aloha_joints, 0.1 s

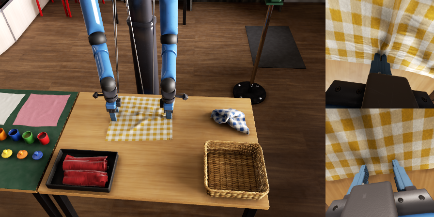R joints -29 8 76 0 -84 -71, 428 -22 15, 0 0 -100, 99 17 0, 55. L joints 11 -7 93 0 -85 -92, 379 273 14, 0 0 -100, -99 -16 0, 3. Torso joints 779. Base. Camera 1403 510 1156, -67 -18 -72, -22 97 -3
[0.190, -0.129, 1.621, -0.001, -1.490, -1.599, 0.03, -0.508, 0.140, 1.325, -0.001, -1.466, -1.231, 0.58, 0.779, 0.000, 0.000, 0.000]

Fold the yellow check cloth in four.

[0.191, -0.128, 1.611, -0.001, -1.484, -1.600, 0.01, -0.507, 0.144, 1.313, -0.001, -1.458, -1.233, 0.52, 0.779, 0.000, 0.000, 0.000]
